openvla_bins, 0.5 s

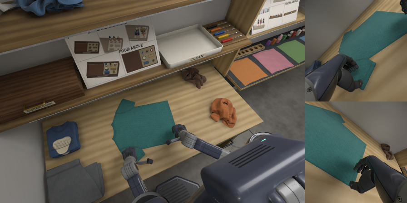R 151 222 1065, 2 55 84, -23 -81 54, 36, tips 15 21 124, 21 72 126, 4 72 125, -12 73 122, -28 75 109. L -114 340 995, 1 55 83, 23 81 -54, 36, tips 15 -22 124, 21 -73 125, 4 -72 125, -12 -73 122, -28 -75 109. Base. Camera 1063, -1 -55 -84

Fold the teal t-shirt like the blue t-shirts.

127 133 133 128 128 128 95 128 128 128 128 128 128 128 128 128 128 128 128 128 128 128 128 133 130 128 128 128 95 128 128 128 128 128 128 128 128 128 128 128 128 128 128 128 128 128 128
